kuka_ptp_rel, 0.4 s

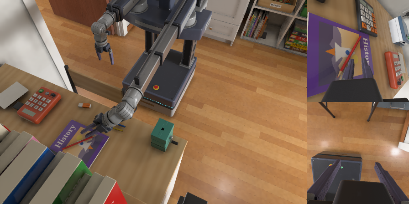R joints 1 2 12 0 -90 -1, 465 -178 709, 0 0 -100, 0 -100 0, 80. L joints 3 208 202 49 -65 -3, 969 53 804, 46 -66 -60, -2 -68 73, 17. Torso joints 458. Camera 1251 530 1729, -51 -25 -82, -43 90 0

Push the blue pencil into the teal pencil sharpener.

L: PTP_REL {A1 1.62, A2 -2.7, A3 -2.7, A4 1.52, A5 -5.01, A6 14.66}
